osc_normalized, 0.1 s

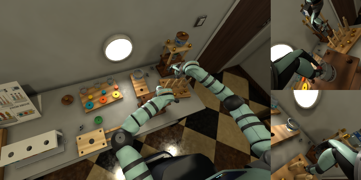R 683 -211 233, -1 -1 -100, 100 0 -1, 48, tips 13 9 104, 20 70 105, 5 70 105. L 559 -25 244, 0 0 -100, -94 34 0, 3, tips 13 -27 104, 13 -49 105, 5 -37 55. Base. Camera 279 295 965, 44 -24 -87, -36 -93 7

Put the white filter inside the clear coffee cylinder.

[0.000, 0.000, 0.000, 0.000, 0.000, 0.000, -0.19, 0.000, 0.000, 0.000, 0.000, 0.000, 0.000, 0.000, 0.000, 0.000, 0.000, 0.001, -0.018, 0.000, 0.000, 0.000, 1.00, 0.000, 0.000, 0.000, 0.000, 0.000, 0.000, 0.000, 0.000, 0.000, 0.000, 0.000, 0.000]
